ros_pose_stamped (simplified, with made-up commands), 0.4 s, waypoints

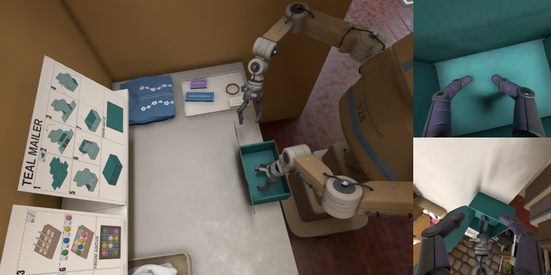R 461 -207 945, 24 58 -78, -91 -15 -39, 65, tips 0 -41 146, 0 41 146. L 463 30 819, 38 -6 -92, -17 -99 0, 37, tips 0 27 146, 0 -27 147. Base. Camera 648 360 1942, 1 -46 -89, -99 14 -9
right_pose: {position: {x: 0.4612, y: -0.2067, z: 0.9454}, orientation: {x: -0.753, y: 0.567, z: 0.085, w: 0.323}}
right_gripper: {position: 0.0649}
right_thumb: {thumb_x: 0.0000, thumb_y: -0.0410, thumb_z: 0.1462}
right_index: {index_x: 0.0000, index_y: 0.0405, index_z: 0.1464}
left_pose: {position: {x: 0.4632, y: 0.0298, z: 0.8192}, orientation: {x: 0.977, y: -0.085, z: 0.197, w: 0.016}}
left_gripper: {position: 0.0373}
left_thumb: {thumb_x: 0.0000, thumb_y: 0.0265, thumb_z: 0.1461}
left_index: {index_x: 0.0000, index_y: -0.0274, index_z: 0.1467}
base: {forward: 0.0000, left: 0.0000, turn_left: 0.000}

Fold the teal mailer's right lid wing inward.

right_pose: {position: {x: 0.5007, y: -0.2325, z: 0.9507}, orientation: {x: -0.572, y: 0.696, z: 0.188, w: 0.391}}
right_gripper: {position: 0.0658}
right_index: {index_x: 0.0000, index_y: 0.0408, index_z: 0.1465}
left_pose: {position: {x: 0.4620, y: 0.0297, z: 0.8059}, orientation: {x: 0.978, y: -0.085, z: 0.192, w: 0.016}}
left_gripper: {position: 0.0366}
left_thumb: {thumb_x: 0.0000, thumb_y: 0.0289, thumb_z: 0.1471}
left_index: {index_x: 0.0000, index_y: -0.0232, index_z: 0.1476}
base: {forward: 0.0001, left: 0.0000, turn_left: 0.000}
